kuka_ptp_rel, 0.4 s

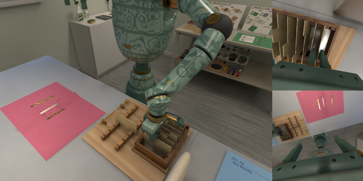R joints 128 17 -98 92 -94 111 -143, 410 -35 1269, 0 0 -100, 0 -100 0, 110. L joints 81 55 -118 75 108 -60 -49, 458 426 843, 0 0 -100, 100 5 0, 14. Torso joints 410. Base. Camera 802 623 1389, -60 -51 -62, -65 76 0

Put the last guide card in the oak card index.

R: PTP_REL {A1 0.01, A2 0.05, A3 0.01, A4 0.06, A5 0.00, A6 -0.01, A7 0.02}
L: PTP_REL {A1 1.62, A2 0.50, A3 -0.31, A4 2.73, A5 -0.77, A6 -1.29, A7 2.80}
